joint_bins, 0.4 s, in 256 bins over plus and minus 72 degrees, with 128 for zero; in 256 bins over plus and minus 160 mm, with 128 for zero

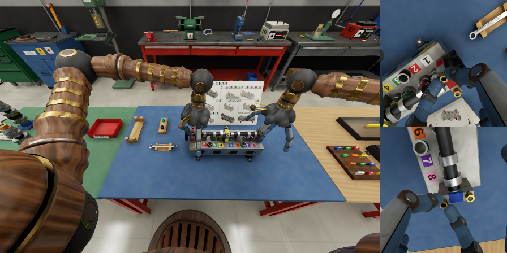R joints 63 105 -94 120 101 -79 105, 582 -292 181, 0 0 -100, 66 -75 0, 8, tips 0 -14 178, 119 0 176, 1 14 178, -115 0 177. L joints 35 100 -91 123 98 -89 18, 522 70 181, -1 9 -100, -34 94 9, 8, tips 0 14 178, 129 0 171, 0 -14 179, -117 0 177. Torso joints 267. Base. Head 10 48. Camera 115 12 689, 65 12 -75, 18 -98 0

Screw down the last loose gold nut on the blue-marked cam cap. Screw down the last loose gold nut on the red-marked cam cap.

128 127 129 128 128 127 121 0 128 123 131 128 128 128 129 135 132 128 128 128 128 128 128 128 128 128 136 0 128 132 131 128 128 128 127 121 132 128 128 128 128 128 128 128 128 128
